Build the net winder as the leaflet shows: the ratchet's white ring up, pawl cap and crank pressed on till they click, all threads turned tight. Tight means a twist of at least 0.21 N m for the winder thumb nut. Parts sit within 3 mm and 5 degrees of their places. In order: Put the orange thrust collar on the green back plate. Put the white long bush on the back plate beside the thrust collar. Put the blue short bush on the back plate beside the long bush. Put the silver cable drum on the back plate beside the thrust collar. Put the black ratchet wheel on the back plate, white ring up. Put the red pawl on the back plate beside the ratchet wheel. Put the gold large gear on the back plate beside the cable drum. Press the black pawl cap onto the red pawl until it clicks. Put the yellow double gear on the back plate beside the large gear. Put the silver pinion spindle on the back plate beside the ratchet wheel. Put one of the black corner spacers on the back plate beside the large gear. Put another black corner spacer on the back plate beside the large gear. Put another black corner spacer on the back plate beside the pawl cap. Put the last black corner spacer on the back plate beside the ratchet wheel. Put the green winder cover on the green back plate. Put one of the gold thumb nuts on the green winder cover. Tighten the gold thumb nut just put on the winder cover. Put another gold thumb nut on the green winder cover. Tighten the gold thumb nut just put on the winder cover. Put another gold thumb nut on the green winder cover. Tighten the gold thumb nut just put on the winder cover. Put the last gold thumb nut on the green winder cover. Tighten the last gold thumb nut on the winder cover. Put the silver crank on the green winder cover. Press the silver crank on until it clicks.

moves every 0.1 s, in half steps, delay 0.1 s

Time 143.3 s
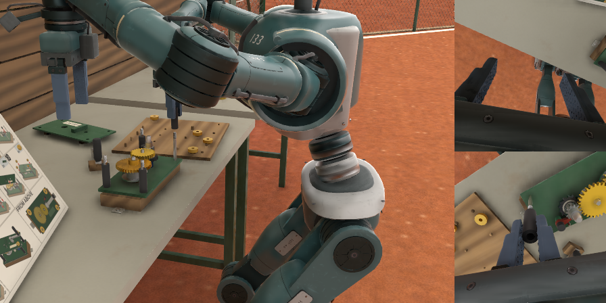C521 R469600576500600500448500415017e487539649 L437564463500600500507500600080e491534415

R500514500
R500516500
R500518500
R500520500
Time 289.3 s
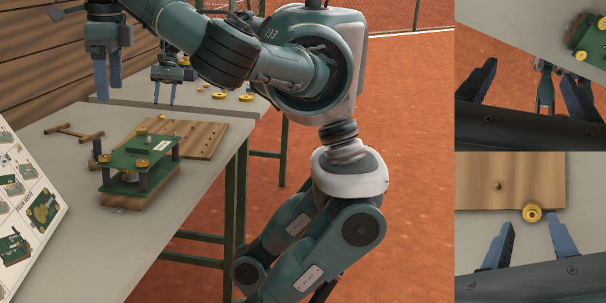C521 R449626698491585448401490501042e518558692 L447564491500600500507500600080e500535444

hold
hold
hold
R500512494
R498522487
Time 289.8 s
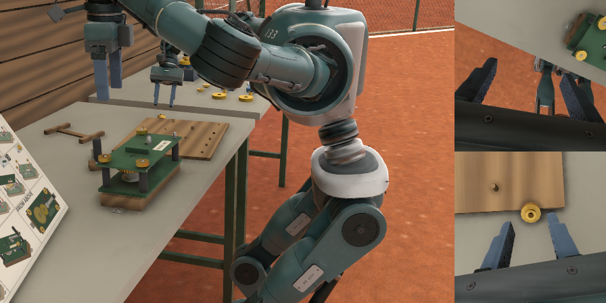C521 R449627698490585448401491504042e517559692 L447564491500600500507500600080e500535444

R496528483
R496526483
R497518489
R500510494
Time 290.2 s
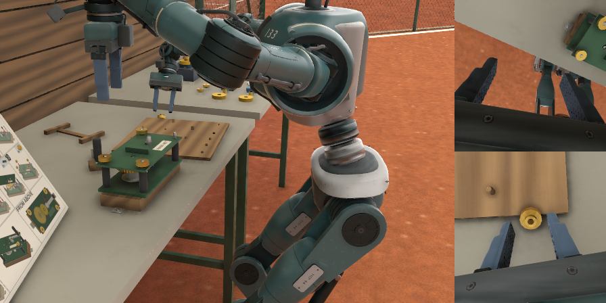C521 R448632695490585448401491504042e517560691 L447564491500600500507500600080e500535444

R500508494
R500510494
R498512493
R498512493
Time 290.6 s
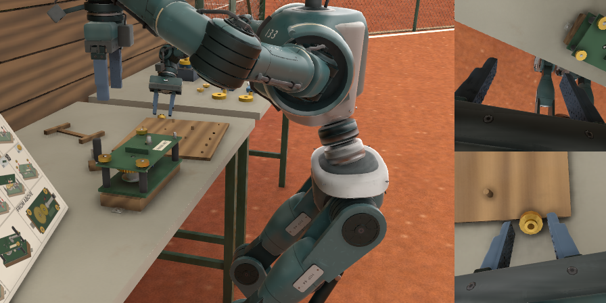C521 R448634693490585448401491504042e517561691 L447564491500600500507500600080e500535444

R500510494
R498506496
hold
hold
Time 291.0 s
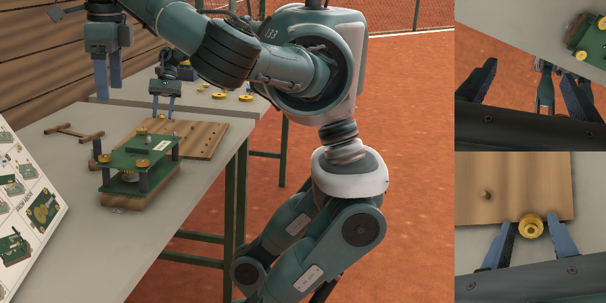C521 R448636692490585448401491504042e516562691 L447564491500600500507500600080e500535444

R500500500501500501477
hold
hold
hold
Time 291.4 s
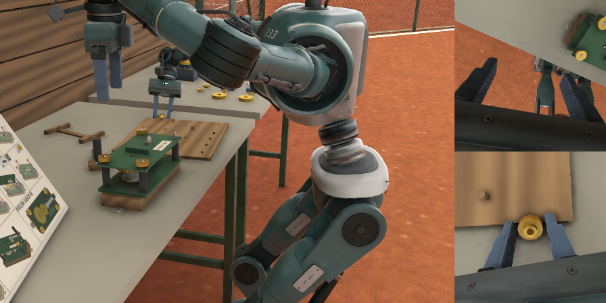C521 R447636692489585448401490504032e517562691 L447564491500600500507500600080e500535444

hold
hold
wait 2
R500484500 L502500510507498498465
R500464500 L502502521515496495500
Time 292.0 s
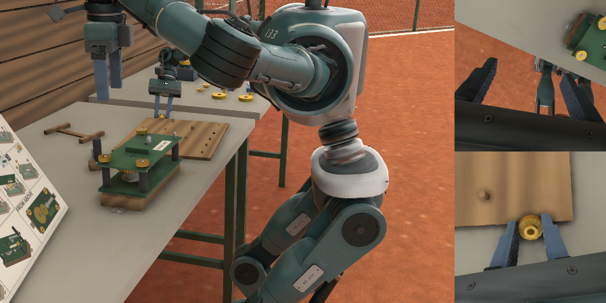C521 R447636692490585449401490504028e517562691 L447564491500600500507500600080e500535444

R500442500 L504504531524494492500
R500426500 L504504539531492490500
R500418500 L503504544534490490500
R500418500e514468505 L503504547535490489500e500510497
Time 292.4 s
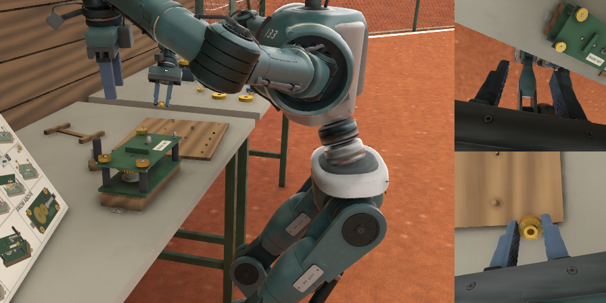C521 R447623692489585449401490504028e520557693 L448565499506598519501481598048e499537444

R500420500e510468504 L503504547535492489500e503516494
R500420500 L505502545535492489500e503518494
R500420500 L505502545534492490500
R500422500 L503502544534490490500
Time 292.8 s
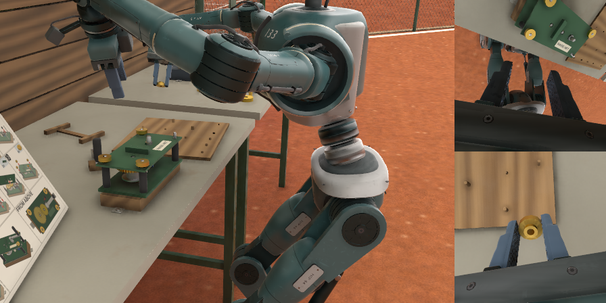C521 R447606692489585449401490504028e523551694 L449565509512589544492457590045e500540443

R500436500 L503500544533490487500
R498452496499502499500 L503500544533492487500
R502472480494502497500 L502500545534492490500
R504484460488502495500 L502500542534490490500
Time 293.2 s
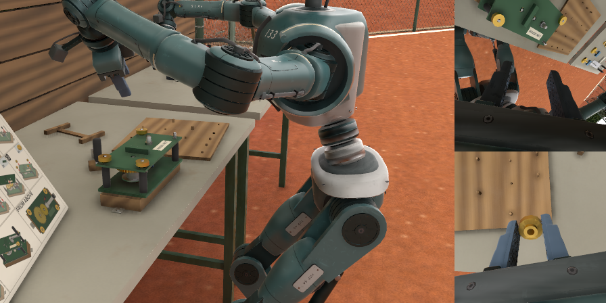C521 R447593692489585448401491505028e524548694 L450566518516575564482438576045e500544441

R507484436481504491500 L502498542535490489500
R507480416478506488500 L503498544535492489500
R508478409475506488500 L502500542535492489500
R508476409474506487500e504496501 L502498540534492490500
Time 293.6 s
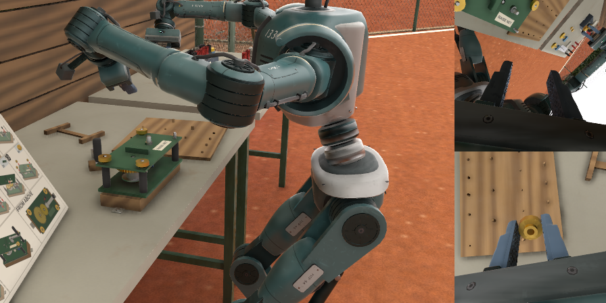C521 R449590677493578437400498509028e525548695 L450565527517555582471423557045e502549440

R508476409474506487500 L502498540534490490500e507518495
R508474409474506487500 L500496541535490489500e506514497
R508476409473506488500 L500496541535492489500
R508476409473506488500 L502498540535492489500
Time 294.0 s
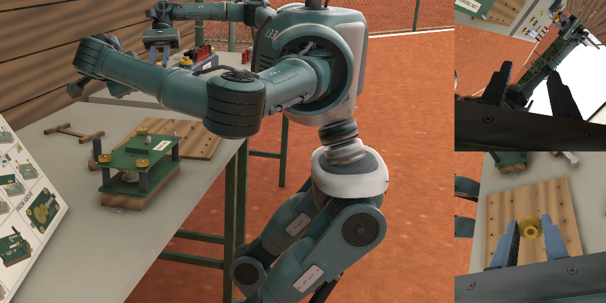C521 R450584657497565424401510513028e527547695 L451565536514531594461415534045e503553439

R508474409474506487500 L500498538535490489500
R506474411474506487500 L500498535534490490500
R508476412474506487500 L500496530527492492500
R508474412474506487500 L500498527520496494500
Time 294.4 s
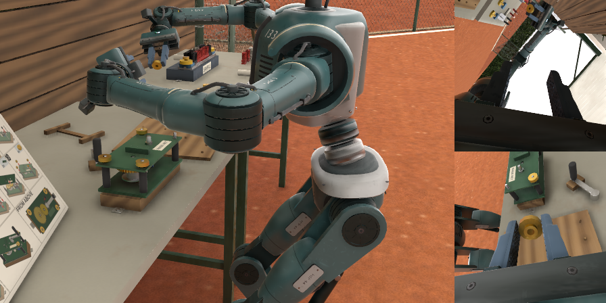C521 R451579638498549413403521514028e527549695 L451565544509506599452413510045e503559439

R508474412474508487500 L502498540
R506474411474508487500 L504500558
R505474412474506490500e486500495 L504500569
R506474413474506490500e480498492 L503500565500498500500
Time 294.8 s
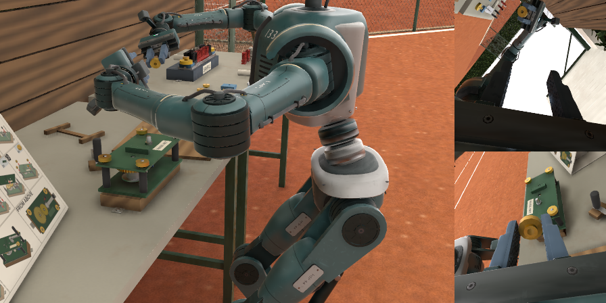C521 R452574619497532405407533513028e525551695 L452564554508500600450413504045e499562442

R506474411474506487500 L503500541
R506474413474506487500
R506474413474506487500 L500500500
R505474418475506488500
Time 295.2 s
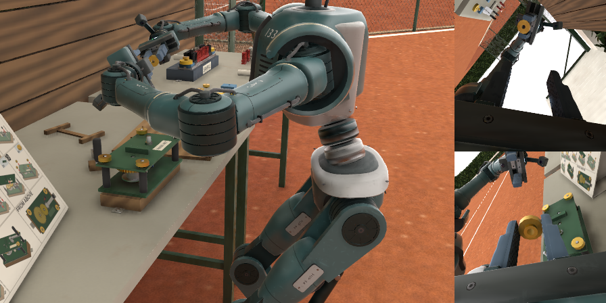C521 R453568600496513401410543510028e520551693 L452564561507500600450413504045e493563446

R504480430480506489500
R503484446484504494500
R501492446491502498500e470504486
R496496436e459500476
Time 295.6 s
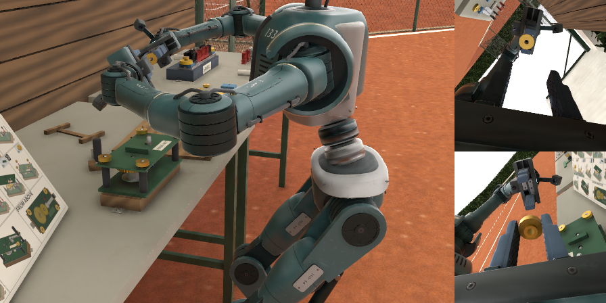C521 R454564586493500400414550506028e514555690 L452564561507500600450413504045e493563446

R496498428e452502472
R496500434e455504472
R498500460e475502483
Re491500495
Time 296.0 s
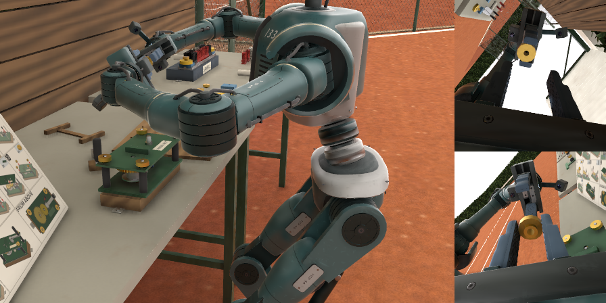C521 R452564572493500400414550506028e505555685 L452564561507500600450413504045e494563446

hold
hold
L501506514
L501510528500500497500
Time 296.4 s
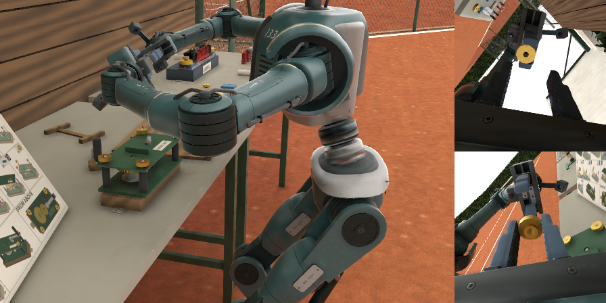C521 R452564571492500400414550507028e504555684 L452564561507500600450413504045e494563446

L501512537
L500510535500500497500
L501506528
L502502521e486496512
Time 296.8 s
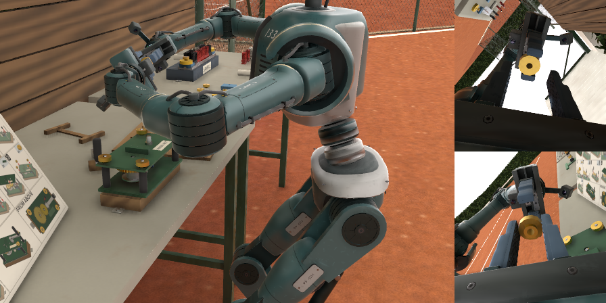C521 R452564572492500400414550507028e504555684 L452566568508500600449414504045e489564449

L501500517
L501500517
L501500517
L502500515
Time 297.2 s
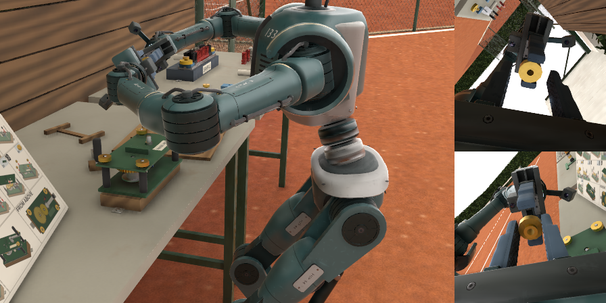C521 R452564572492500400414550507028e504555684 L453567572508500600449414504045e487564452

L502500510
hold
hold
L499500499500500500474
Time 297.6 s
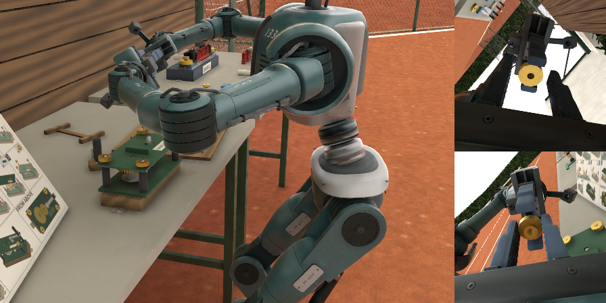C521 R452564572492500400414550507028e504555684 L453567574507500600449414504045e486564453

hold
hold
hold
hold
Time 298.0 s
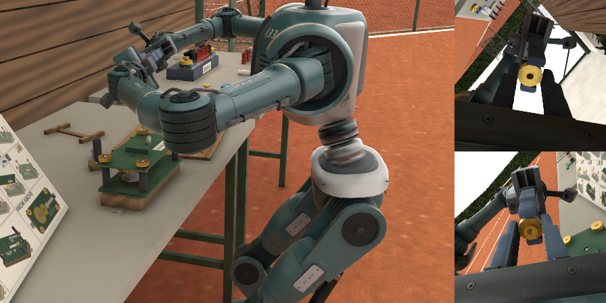C521 R452564572492500400414550507028e504555684 L453567574507500600449414504028e486564453

hold
hold
hold
R500500500500500500514
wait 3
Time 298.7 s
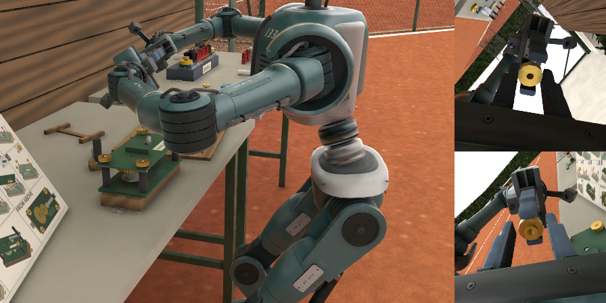C521 R452564572492500400414550507042e504555684 L453567574507500600449414504028e486564453

R500500508
R502500524
R501500537
R502500540
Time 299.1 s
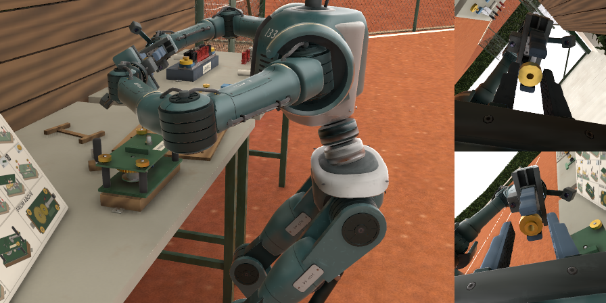C521 R453564575492500400414550507042e506555685 L453567574507500600449414504028e486564453

R502500540
R503500538
R503502532504502498500
R501504523510504495500
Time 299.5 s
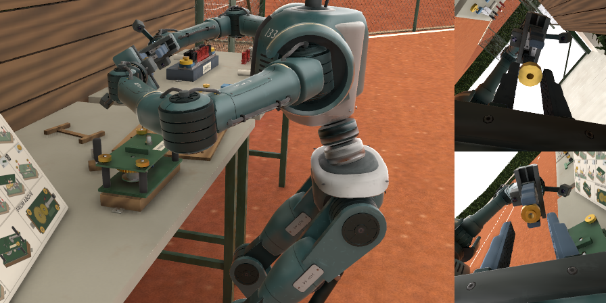C521 R453564583492500400414550507042e511555689 L453567574507500600449414504028e486564453

R499508518518504492500 L501502496496502502500
R499512521528506490500 L500504489489502503500
R500516527534510490500 L501506479482504505500
R500516530535510489500e523446505 L502510469472506507500
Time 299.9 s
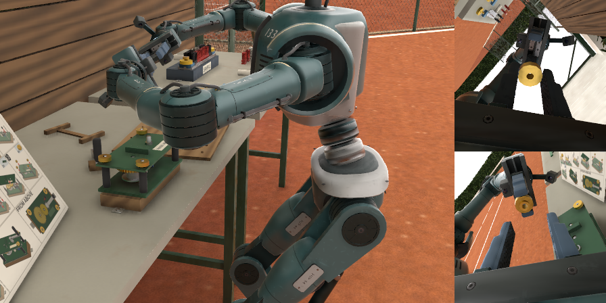C521 R453566588488516402417553519042e515550691 L453567572509505599450414509028e486562452

R500516530533510487500e518448501 L500512462468506508500
R500514530533510487500e518448498 L498512458465506508500
R501514531535510489500 L498514458465506508500e513440495
R501514531535510489500 L498514458465508508500e513446495
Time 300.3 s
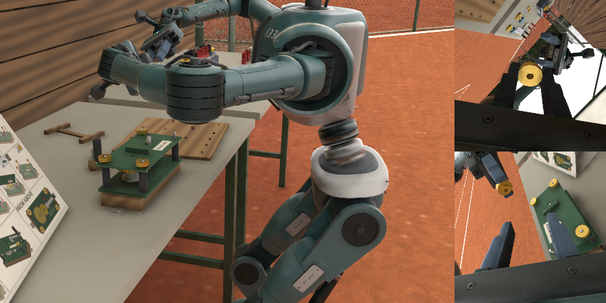C521 R454569594484540410425554538042e520539691 L453570564512529595457415531028e488551450

R501514531533510487500e507464493 L498512458465508508500
R501514531533510487500e504472493 L500512456465508508500
R501514534536510487500e501478493 L500512456464506510500
R501514534535510489500e498478490 L498512458466506510500
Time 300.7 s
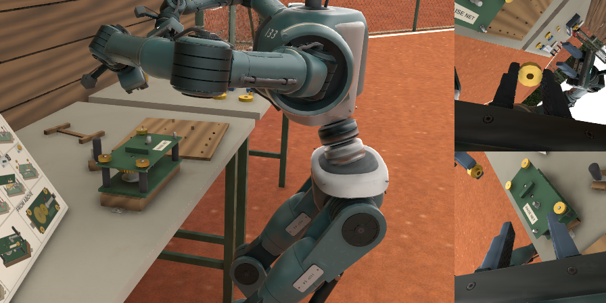C521 R454572601483563424433549556042e522531690 L452572555514553584465424554028e491541449

R501512534535510489500e494480489 L497512456466508510500
R501512534533510487500e491484489 L498512455465508508500
R501512534533510487500e487484488 L498510455465506508500
R504510534533510487500e487480485 L498510455465506508500
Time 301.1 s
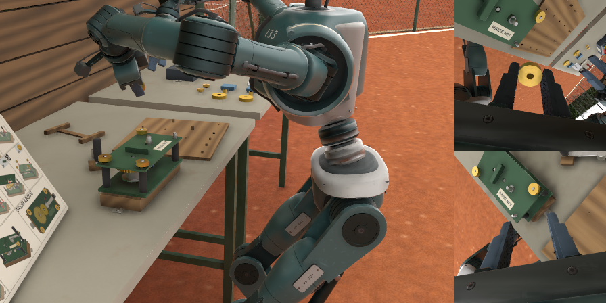C521 R455575608485581443441539571042e521527688 L452575545513573567473438573028e492534450

R503510535535510489500 L497510453465508508500
R503510535535508489500 L497508453465508508500
R503510535533508487500e481480480 L497508453466506510500
R503508535533510487500e481482480 L497508453466506510500
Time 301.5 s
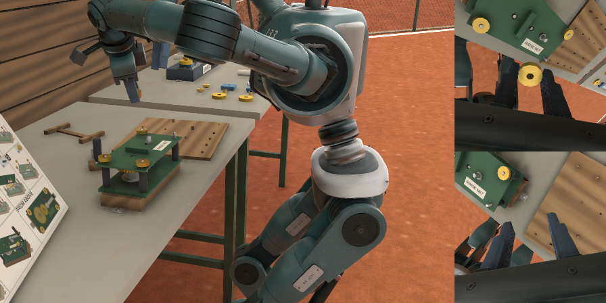C521 R455577616490594466450524583042e518522684 L451577535511588546481457588028e493529451

R504508537535510489500e481478477 L495508452465508508500
R504506537535510489500e481478474 L495506452465508508500
R506506532531508490500e481488480 L495506452465506508500
R505504524524506492500e482496487 L497506453465506508500
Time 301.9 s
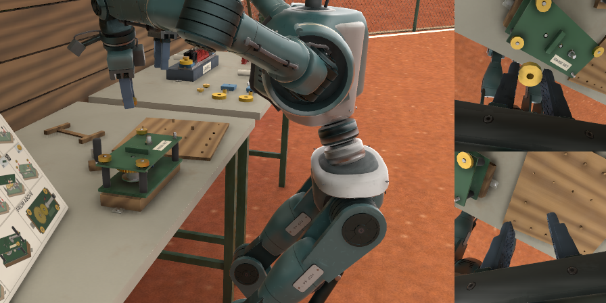C521 R456579623497600491458507590042e514518679 L449578525506597522488479597028e494524453

R502502515515504495500e487498491 L497504459468506508500
L497504468475506507500
L498502479485504505500
L500500489
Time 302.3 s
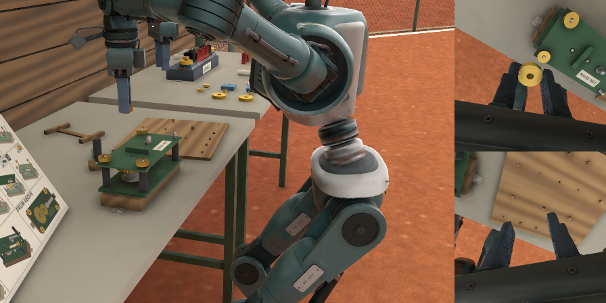C521 R457579626500600500460500592042e511517677 L449579517500600501493499600028e494520456

hold
hold
hold
R499500504500508500500 L501482501
R493500510500514500500 L502468504500494500500
